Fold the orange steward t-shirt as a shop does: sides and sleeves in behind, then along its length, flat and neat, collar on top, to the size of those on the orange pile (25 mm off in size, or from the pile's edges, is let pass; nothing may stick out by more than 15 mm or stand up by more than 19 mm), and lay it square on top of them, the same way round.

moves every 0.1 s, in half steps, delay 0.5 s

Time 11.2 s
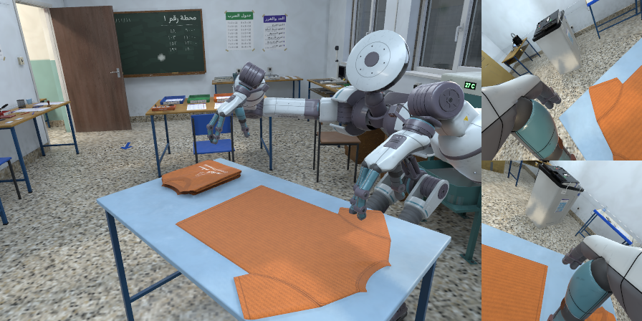C520 R487585558500600499413500452119t521486652i530630654m506630655e511580677 L578588422499600499588501548119t522514652i530370654m506370654e690606440

hold
L500502500
R500502500e501498501 Le504496501
Re501494504 Le509490503
Re504488507 L500500500e513484504
Re506486508 Le514482505
R500502500e507482510 Le519478507
Re507482510 Le520476508
Re507478510 Le523472508
Re509476511 Le523470508
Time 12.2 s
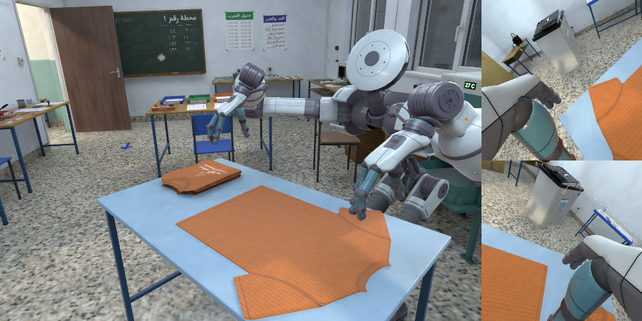C520 R487585558500600499412500452119t521486652i530630654m506630655e512578678 L578589422499600499588501548119t522514652i530370654m506370654e692605440

Re509474511 Le523468508
Re509474511 Le523466508
Re509476511 Le523466508
Re509476511 Le521466507
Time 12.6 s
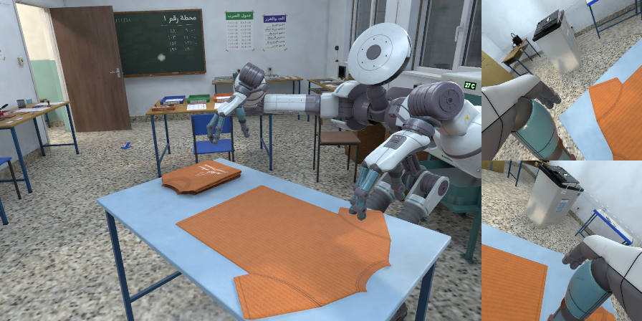C520 R487585558500600499412500452119t521486652i530630654m506630655e513574679 L578589422499600500588501548119t522514652i530370654m506370654e696600442

Re507476510 Le520468508
Re507478510 Le517472508
R500498500e506478508 L500498500e514474505
R500500503e504482507 Le513478504
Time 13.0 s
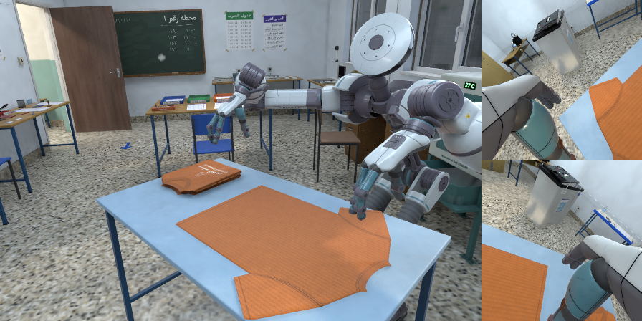C520 R487585558500600499413500452119t521486652i530630654m506630655e515569681 L578589422499600499588501548119t522514652i530370654m506370654e700593443

Re504486504 L501498501e509482503
R500496500e503488503 Le506486503
L500498500
hold
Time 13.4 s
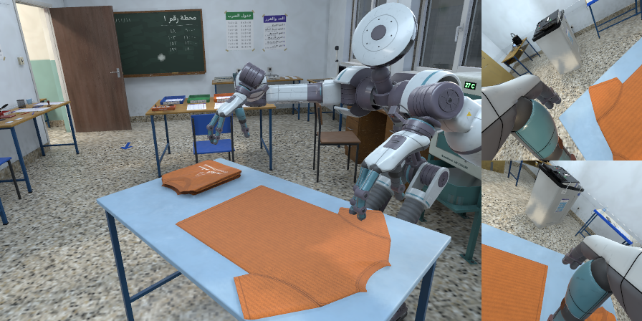C520 R487585558500600499412500452119t521486652i530630654m506630655e516564683 L578589422499600499588501548119t522514652i530370654m506370654e703587444

hold
hold
R500500500t500501501i500499501m500498500 L499500501t500499500i500502500m500502500
R499502499t500505501i500495501m500495500 L497502500t500495501i500505501m500505500
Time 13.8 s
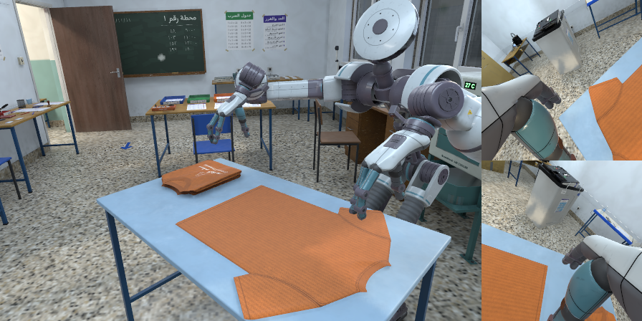C520 R487585559500600499412500452119t521486652i530630654m506630655e517562684 L578589422499600499588501548119t522514652i530370654m506370654e705585445

R494506497t500508501i500492501m500492500 L492506500t500492501i500507501m500508500
R491510495500498500500t500511501i500491500m500490500 L487510499500502500500t500490501i500509501m500510500
R487516493t500511501i500495499m500489500 L480516500t500490500i500510500m500511500
R484522490500498500500i500497498m500489500 L476520499500504500500t500490500i500510500m500511500
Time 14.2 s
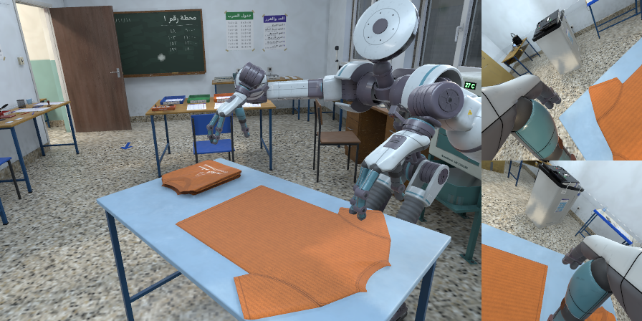C520 R487585558500600499412500452119t521486652i530629654m506630654e517562684 L578589422499600499588501548119t522513652i530371654m506370654e705585445

R480528486500496500500t500504499i500496499m500489500 L467526499500504500500t499490500i500510500m500511500
R476534485t500502498i500493499m500489500 L460534501500504500500t499489500i500510500m500511500
R470542482500496500500t500505499i500491500m500489500 L453540500500504500500t500489500i500511500m500511500
R469546481499494501500t500508500i500490500m500489500 L448542500500506500500t500489500i500510500m500511500
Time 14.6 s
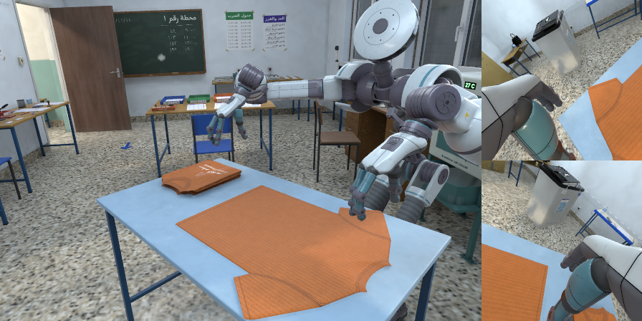C520 R485588557500600499413500451095t521500656i530616655m506616654e517563683 L575591422499600500588501547096t522500653i530384655m506384654e702586445

R466548478499494501500t500510500i500489500m500489500e500516489 L445546500500506500500t500490500i500510500m500511500
R466548478500494500500t500511500i500489500m500489500 L443548501500506500500t500490500i500511500m500511500
R466548478500494500500t500510500i500489500m500495500 L442548500499506501500t500491500i500506500m500505500
R466552478500494500500t500510500i500490500m500495500 L442548500499508501500t500493500i500505500m500505500
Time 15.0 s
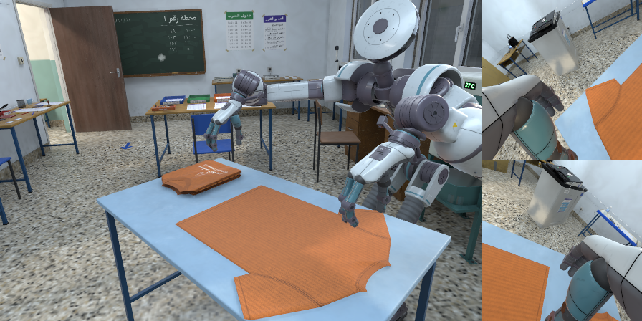C520 R481594555500600500414500449082t522504653i530609655m506604654e516567681 L568597422500600500589500545073t521489653i530396655m506396654e696591445

R466552478499494501500t500510500i500495500m500497500 L442548500499508501500t500498500i500504500m500503500
R464550477499496501500t500501500i500498500m500498500 L442548500500506500500t500502500i500501500m499500500
R464550479499496501500t501513498i500490498m500494499 L442548500500506500500t501495499i500505499m500502499
R466550478499494501500t500501500i500498500m500499500e498514476 L442546500499506501500t500499500i500501500m500501500
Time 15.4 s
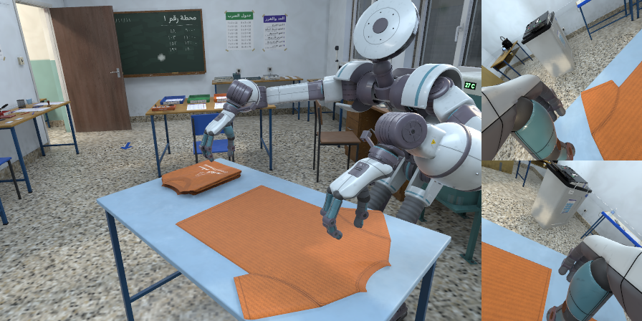C520 R473605550501600500417500445054t522518653i530593655m506591655e516570678 L556607422500600500592500540047t521476653i530408655m506409654e686597447

R464552479499494501500 L445548500499506501500t500498500i500502500
R463548478499494501500t499499501 L443548501499506501500t500493499i500505499m500503500
R466550478500494500500 L443548498499506501500t500499500i500499500m500501500
R466550478500494500500 L442548500499506501500m500499500
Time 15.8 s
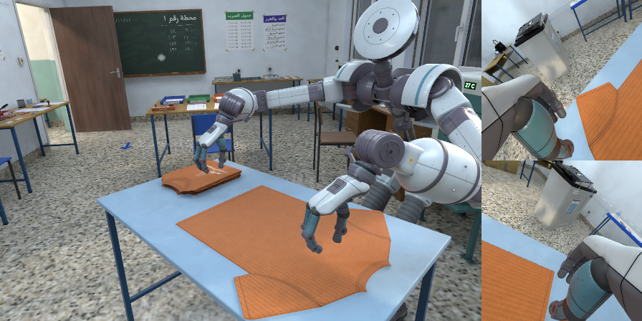C520 R467614546500600500418500442042t522525653i530588654m506588654e516575673 L545616422500600500593500536043t521474653i530412655m506410654e675602449

R466552478499494501500 L442548500500506500500
R464550477499494501500 L442548500500506500500m500499500
R464550479 L443548501499506501500t500501500
R466550478501496501500e501514465 L445546500499506501500
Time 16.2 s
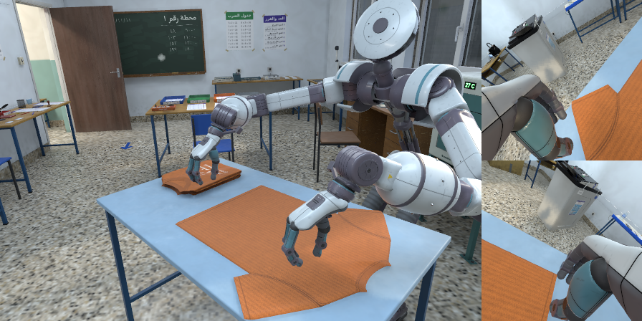C520 R459625541501600500421501438039t521528654i530588655m506588654e516579668 L532627422500600500595500531035t521469653i530414654m506413654e665606452

R467548479500494503500e501512467 L445546500499506501500
R467544479499494501500 L445544500499506501500
R469542484499496501500 L450540500499506501500
R473538482499496501500 L456534499
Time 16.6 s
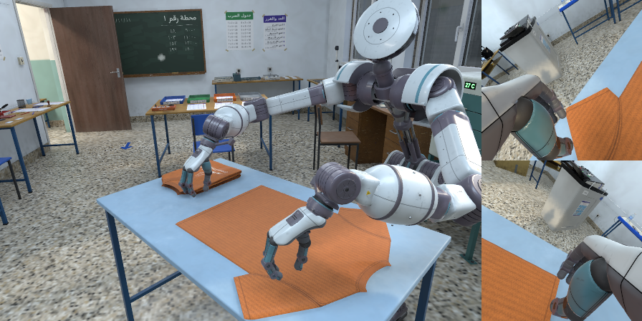C520 R453634537501600500423500436039t521528654i530588655m506588654e516583661 L522635423500600500596500528039t521471653i530412655m506412654e654609456

R478530485 L466530501500504500500
R483526489500498500500 L472526501
R487518493500498500500 L479516499
R491514495 L484512502499502501500
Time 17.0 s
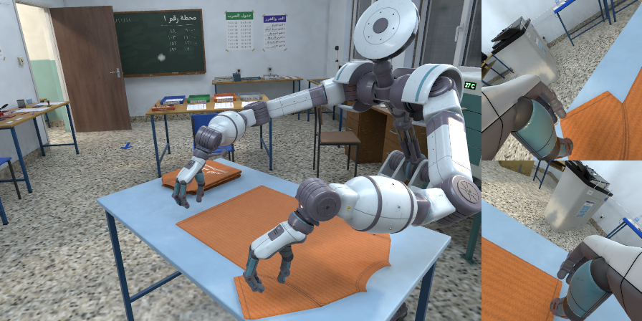C520 R445644532500600500426500433039t521528654i530588655m506588654e516586654 L510645423500600500597500523040t521472653i530412655m506412654e644610460

R494508494 L492506500
R496504499 L496504499
L499502499
hold
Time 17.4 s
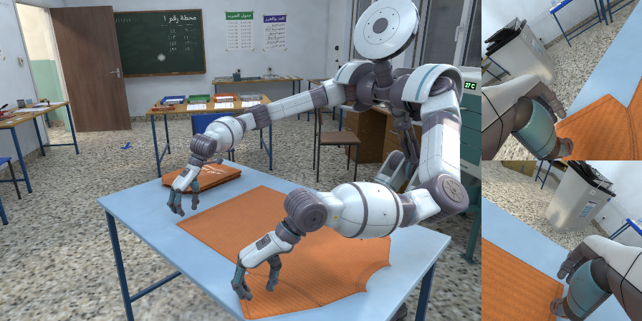C520 R442649530501600500427500431039t521528654i530588655m506588654e517588649 L505649423500600500598499521040t521472653i530412655m506412654e637610463

hold
L500500500
hold
R499502499 L500504500
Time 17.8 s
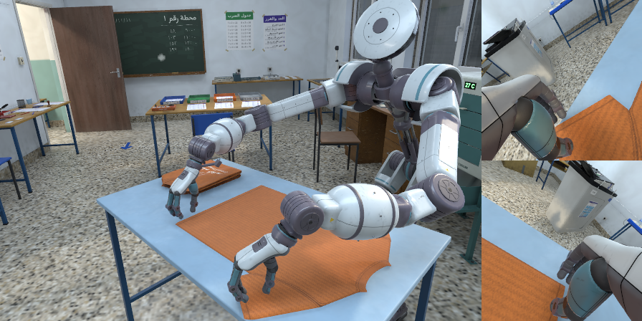C520 R441650530500600500427500431039t521528654i530588655m506588654e517589648 L504650423500600500598500521040t521472653i530412655m506412654e636610464

R499508499 L499508501
R500514497499498501500 L497514500
R500518497 L497518500499500501500
R500520497499500501500 L497518500
R500520497497500503500 L496520501497500503500
R500520497 L496516499
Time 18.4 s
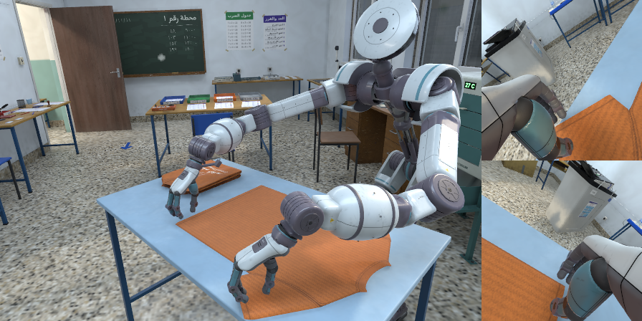C520 R441651530500600500427500431039t521528654i530588655m506588654e517589648 L504651423500600500598500521040t521472653i530412655m506412654e636611464

R499516499 L497516500
R499512499 L497512500
R499508499 L500512500
R500508500 L501508499
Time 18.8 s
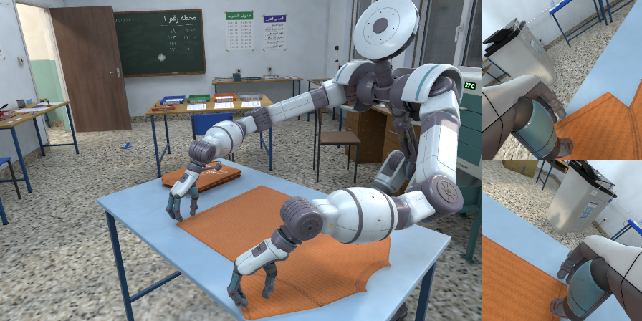C520 R441654529499600499428498431039t521528654i530588655m506588654e518591648 L503654423499600499598501521040t521472653i530412655m506412654e636612465

R500506500 L501506499
R500508500 L500508500
R500508500 L500508500
R501508499 L500508500
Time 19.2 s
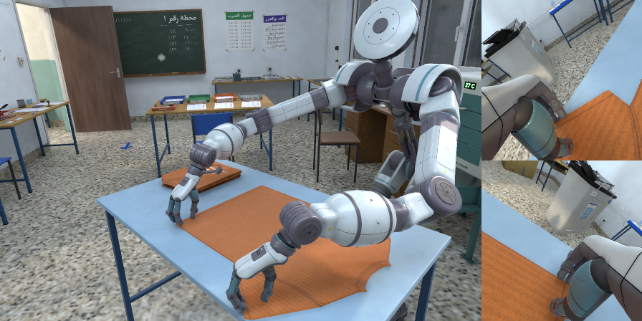C520 R441657529498600498428498431039t521528654i530588655m506588654e519593647 L502657423499600498598502521040t521472653i530412655m506412654e636613466

R501506499 L500508500
R500508500 L500510500
Rt501499499 L500508500500500500500
R499508499
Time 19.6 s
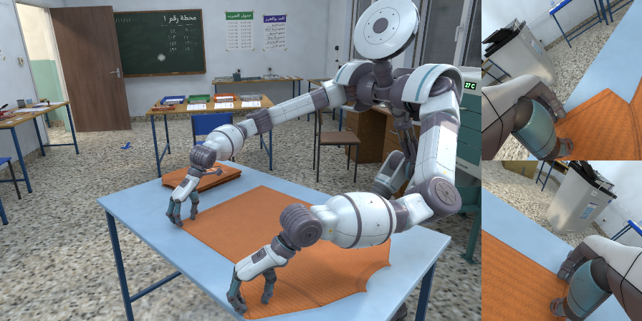C520 R441659529498600498428498431039t521528654i530588655m506588654e519593647 L502659423498600498598502521040t521472653i530412655m506412654e636614466

R499510499 L500510500
Lt501501501i501500500
hold
Rt501500501
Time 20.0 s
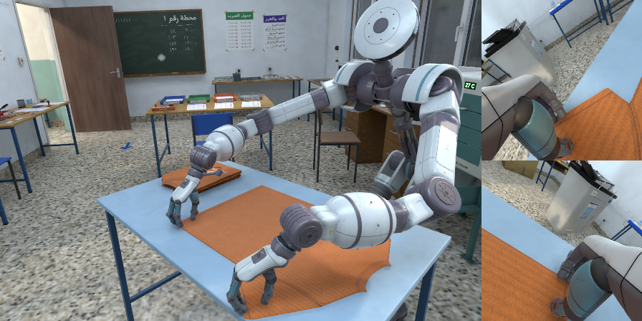C520 R441659529498600498428498431039t521529653i530588655m506588654e519594647 L502659423498600498598502521040t521472653i530412655m506412654e636614466

hold
hold
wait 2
Rt502499501 Lt501502500i499500500
R499510499501500499500 L499510499500500497500
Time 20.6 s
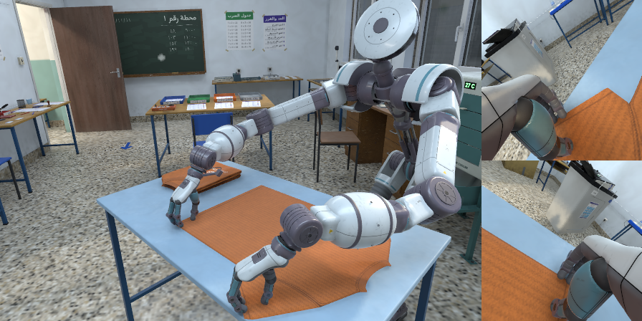C520 R441659529499600498428498431039t521528653i530588655m506588654e519594646 L502659423498600498598502521039t521471653i530412655m506412654e636614466

R499510499503500497500 L499510499501500496500
R499510499504500496500
hold
Rt502498500
R500508500 L500510500500500497500
Rm500501500
hold
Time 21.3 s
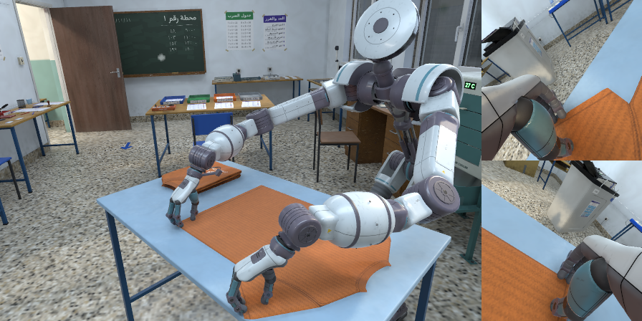C520 R441659529500600500428500431039t521529654i530588655m506588654e519593645 L502659423500600499598501521040t522473653i529412654m506412654e635613466

Rt500499500 Li501499500m500500501
hold
Ri501501500
Rm500501501
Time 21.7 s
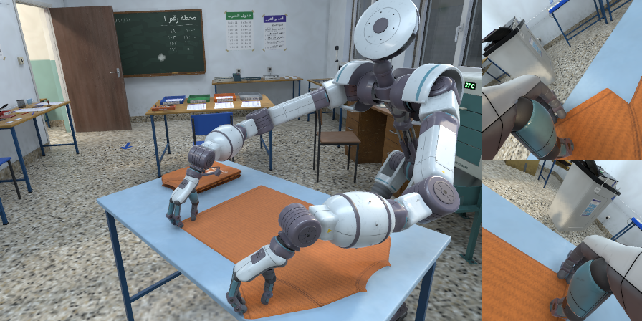C520 R441659529501600500428501431040t522528653i530588655m506588654e519593644 L502659423500600499598500521040t522473653i530412654m506412655e634613466

Rt500504500i500496500m500497501 L501510499t500496500i500502501m500504500
R501508501t499505500i500495500m500496500 L504510499500500500500t500495500i500504501m500506500
R504508504t499505500i500495500m500495500 L506510500t500495500
R504510507t500505500i500495500m500495500 L507510501t500495500i500507500m500506500
R503510506t500505500i500495500m500495500 L507510501t499495500i500507500m500506500
R503508506t500504500i500495500m500495500 L507510501i500507500m500506500
R503510506t500504500i500495500m500495500 L507512501t500496500i500507500m500506500
R503510506t500505500i500495500m500495500 L507512501t500495500i500507500m500506500
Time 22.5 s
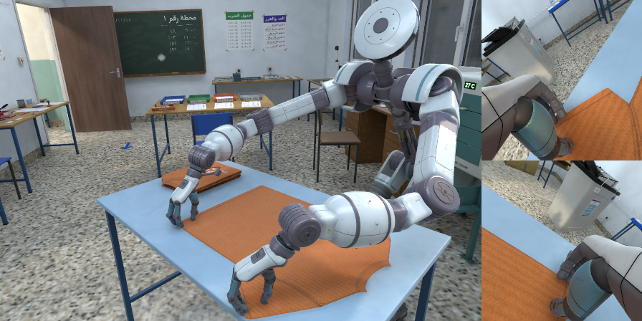C520 R441659529501600500428501431033t521531653i530584655m506585654e519593645 L503659423499600498598501521034t522469653i530414655m506416655e636614466

R503510506t500504500i500495500m500495500 L507510501t500495500i500507500m500506500
R503510506t500505500i500494500m500495500 L507510501t500495500i500507500m500506500
R501510504t500505500i500494500m500495500 Lt500495500i500508500m500506500
R503510506t500505500i500494500m500495500 L506512500t500495500i500508500m500506500
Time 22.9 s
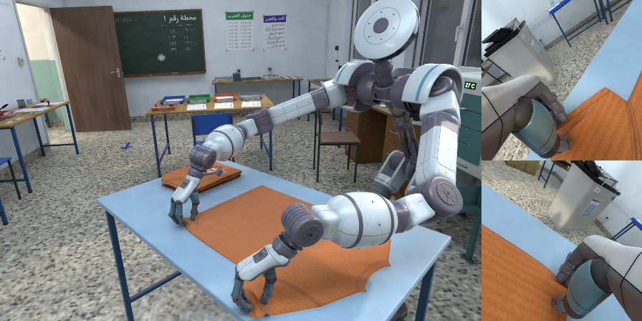C520 R442659530501600501428501431022t521536653i530578655m506578654e519593646 L504658423499600498598501521022t521464653i530422655m506423655e637614466

R503510506t500505500i500494500m500495500 L507512501t500494500i500508499m500506500
R503510506t500506500i500493500m500495500 L507510501t500494499i500506498m500506499
R501510504t500506500i500493499m500495500 L506510500t500493499
Rt500506500i500494499m500494500 Lt501491497i500507497m500503498
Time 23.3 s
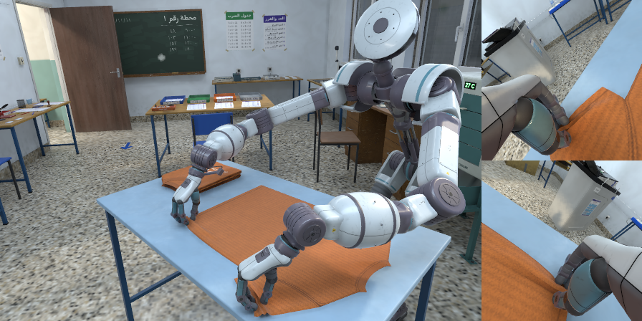C520 R443659531501600500428501431009t522542653i530571655m506571654e519593648 L505658423499600498598501521006t522458654i530431656m506432655e639615465

Rt500502499m500494499 Lt502476491i499515494m501507496
Rt501517494i499486495m500494497 L500512500t505463484i498524489m501511494
Rt503532487i498478490m501490494 Lt505458481i498526487m501512494
Rt505544480i497471486m501487492 L500510500
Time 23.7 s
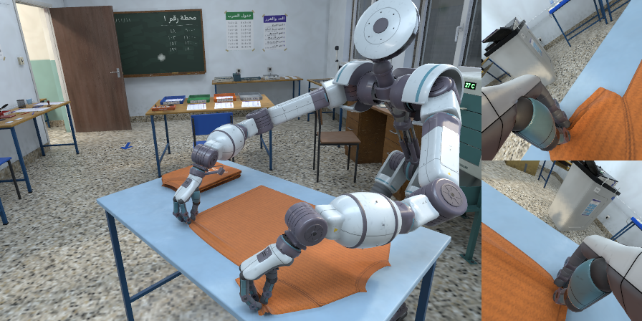C520 R444659531501600500428501431000t522546654i530566656m506567655e519594649 L506658424499600498598501521000t521456654i530437655m506437655e640615465

Rt505543480 Li498526487
Ri497471486m501489494
Lm502512493
hold
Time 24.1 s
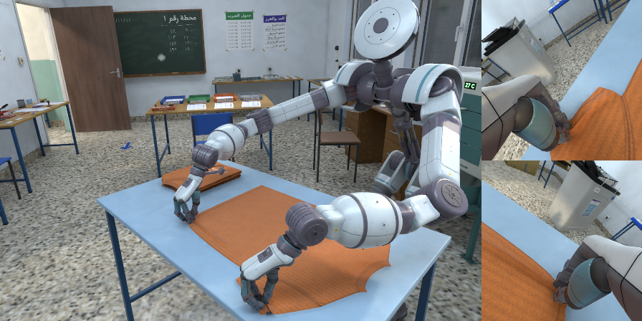C520 R444659531501600500428501431000t522546654i531563655m506563654e519594649 L507659424499600498598501521000t521455654i530439654m506440654e640615465

hold
hold
R499510501 L499508499501500501500
R499510501499502501500 L499504499
R499506501 L501494499
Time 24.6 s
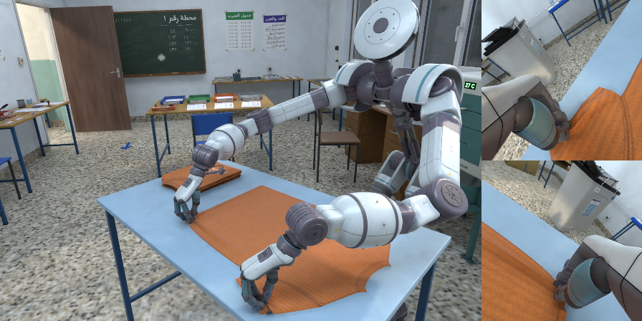C520 R444659532501600500428501431000t522548654i530564655m504559652e519594649 L507659424500600498598501521000t520454654i530437655m506440654e640615465

R500502503497500503500 L501482501497500500500
R500498503496500504500 L503468503494500503500
R504492504493500507500 L506456508492498503500
R506484506492500509500 L512444514492496503500
R506480508492500509500 L517438519490494502500
R507480510492500509500 L522438524490492502500
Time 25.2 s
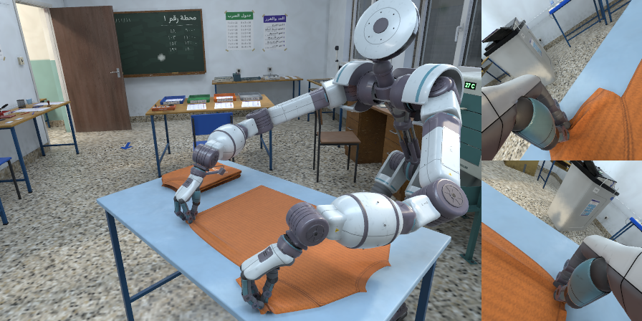C520 R444659532500600500427500431000t522548654i530564655m504559652e519594651 L507657424499600499598501521000t520453653i530438655m506440654e641615464

R510482510492500509500 L525440529490490502500
R513484512492500509500 L530444532490488504500
R514484514492500509500 L535446536490486504500
R514484517493500507500 L542452540490484504500
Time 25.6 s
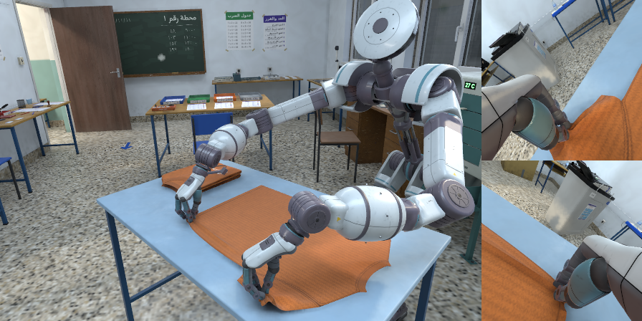C520 R445657532495600495428493431000t522548654i530564655m505559652e519595656 L508648425497600493597505522000t520453653i530438655m506440654e645614462

R516484515492500509500 L543454544490484504500
R517488517492500509500 L546462547489482506500
R520490517492500509500e506504539 L548464551489482506500
R517488517492500509500 L551470554490480507500e538508498
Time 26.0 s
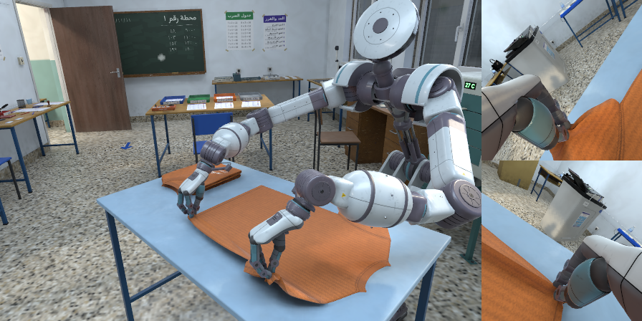C520 R447653535488599489429484432000t522548654i530564655m505559652e520596664 L515635432495599485595510531000t520453653i530438655m506440654e653615460

R519490518493500507500 L552476553490480507500
R517492519492500506500 L549482550490482507500
R517496517493500504500 L545490546492484506500
R513498512494500506500 L535494536494486503500
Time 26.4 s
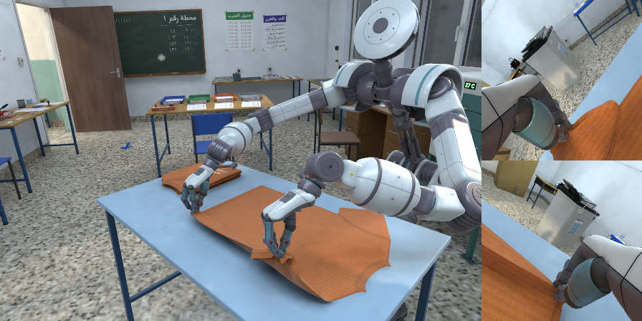C520 R450650538482597484430476433000t522548654i530564655m505559652e522597671 L524626440492597477590517541000t520452653i530438655m506440654e661617459

R509498508496500504500 L526500528496488501500
R504500504497500503500 L517500517497492500500
R503502503 L510502510
L503500503500498500500
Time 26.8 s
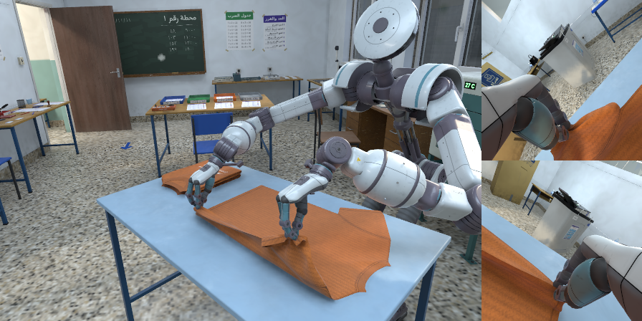C520 R453648541478595479431470434000t522548654i530564655m505559652e524599679 L533622449489595470583525550000t520452653i530438655m506440654e668619459

hold
hold
hold
hold
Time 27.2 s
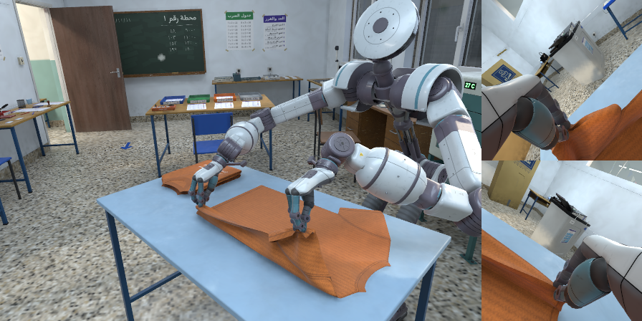C520 R455647542475594477432466435000t522548654i530564655m505559652e525600681 L538621454490594467579528555000t520452653i530438655m506440654e670621460

hold
hold
hold
hold
hold
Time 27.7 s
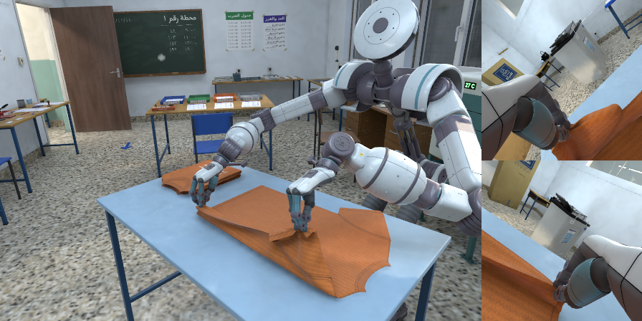C520 R455647542475594477432466435000t522548654i530564655m505559652e525600681 L538621454490594467579528555000t520452653i530438655m506440654e670621460

hold
R501500501 L503500503
R501500501499500501500 L506500506499498501500
R503498506 L512500511497496503500
R506498508497500503500 L519500518496494504500
R510498510496500504500 L527502526496490504500
R513500512494500506500 L535504536494486506500e514514508
R514500514493500507500 L542508543493484507500e517518511
R516502515493500507500 L546512547492482509500e519524515
R517504517493500507500 L548520549493482510500e519530521
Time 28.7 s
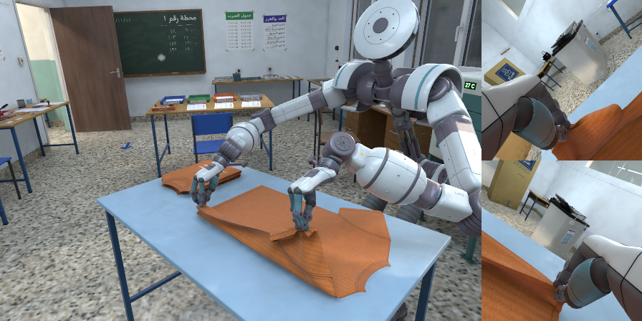C520 R455647543474594476432465436000t522548654i530564655m505559652e526600682 L540621456489593465577530557000t520452653i530438655m506440654e671622461

R517506517493500507500 L548522549493480510500e517532522
R517508517492500509500 L546528547493482510500
R517510514492500509500 L545532546493482510500
R516510515492500509500 L540538542496484510500
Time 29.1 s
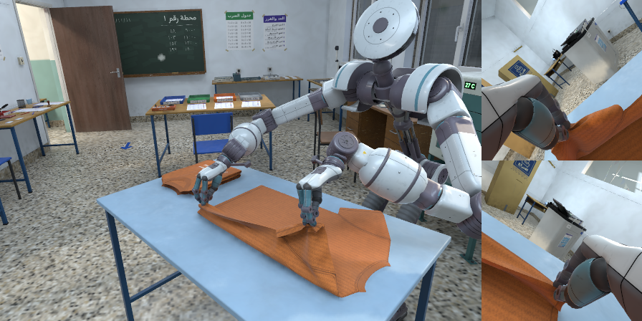C520 R459647546470591472434459437000t522548654i530564655m505559652e528603687 L550623465487590459567538563000t520452653i530438655m506440654e675626463

R514510514493500507500 L538540539496484510500
R513512512493500507500 L536546535496486510500e525530526
R513514510492500509500 L533548532496486510500e526526525
R510516510492500509500 L529552528496488510500e529524525
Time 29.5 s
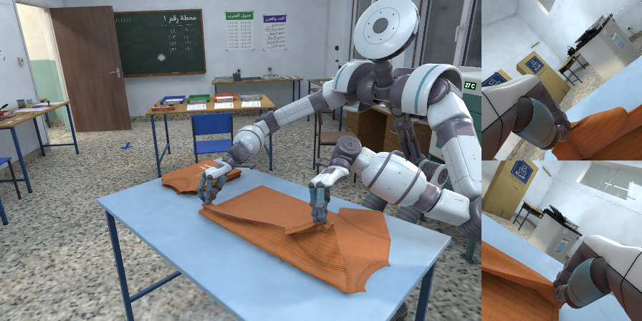C520 R461648548465588468436453439000t521548654i530564655m505559652e533608693 L558628473485588455557545569000t520452653i530438655m506440654e680633468

R509516508492500509500 L525554524496490510500e529524528
R507518507493500507500 L520558519497492509500e530524526
R507518504493500507500 L517556517499494510500e530520523
R503514503493500507500 L512552511500494508500e527514518
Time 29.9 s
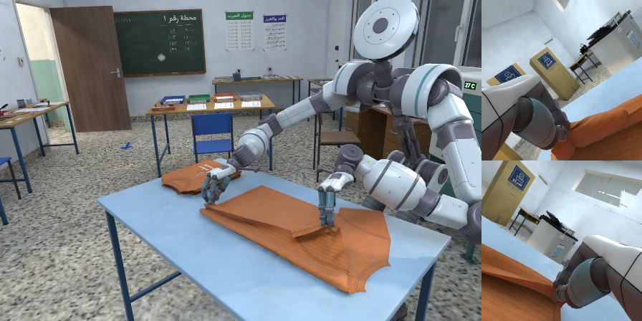C520 R464650551461584463439446442000t521548654i530564655m505559652e537613696 L565636480483586451546551573000t520452653i530438655m506440654e685639474

R503516503494500506500 L507546507499496507500e526512514
R501512504494502506500 L504536504500498506500
R501510501 L504528501499500504500
R500504500497500503500 L501514501
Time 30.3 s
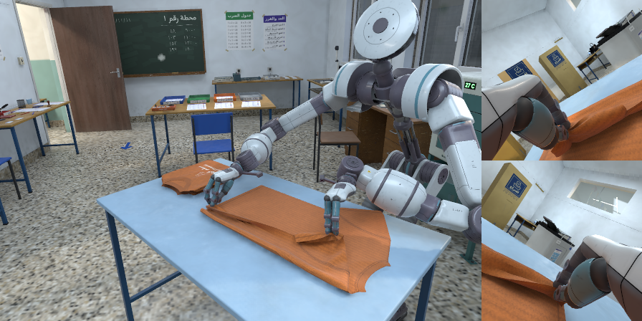C520 R465653552456580459442440445000t521548654i530564655m505559652e542619698 L569647484480583449538555574000t520452653i530438655m506440654e691643479

R500502500 L500508500
L500504500501500501500
hold
hold
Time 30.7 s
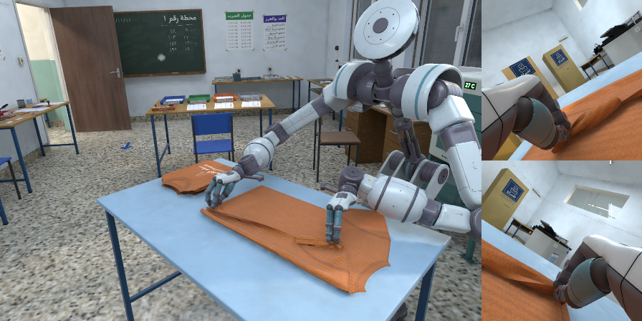C520 R466656553453577457444436447000t521548654i530564655m505559652e546624699 L570655485477582448535557575000t520452653i530438655m506440654e695645481

hold
hold
hold
hold
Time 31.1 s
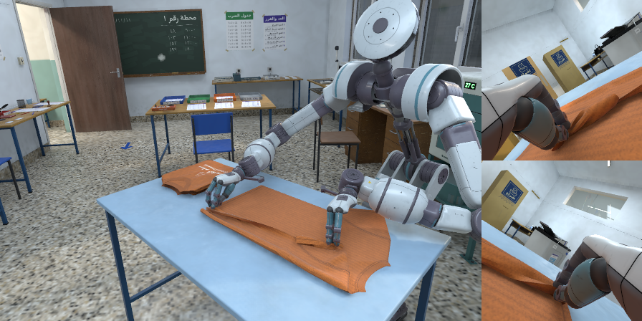C520 R466656553453577456444436447000t521548654i530564655m505559652e547625699 L570656485476582448534557575000t519452653i530438655m506440654e696645482

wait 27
R499498499 L499498499
L497494497
R499496496 L494486494
R499494496501500499500e489486497 L493480493501500499500
R497492494e484482496 L491478492
R494492494503500497500e484484496 L490478490504500499500
R496496493e487490493 L490484490
R496494493503500497500e490492493 L490488490
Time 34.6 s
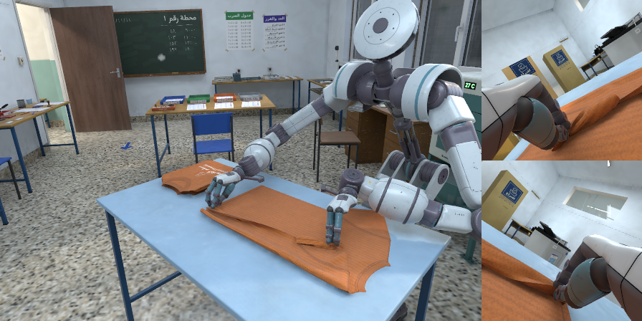C520 R466656553453577456444436447000t521548654i530564655m505559652e547625698 L570655484476582448534557575000t520452653i530438655m506440654e695645481

R494498494e494496494 L490496490
R494500494500500500500e498502493 L491502492
R497504494499500501500e503506494 L493512493499500501500
R499506496497500503500e506512494 L493518493496500501500
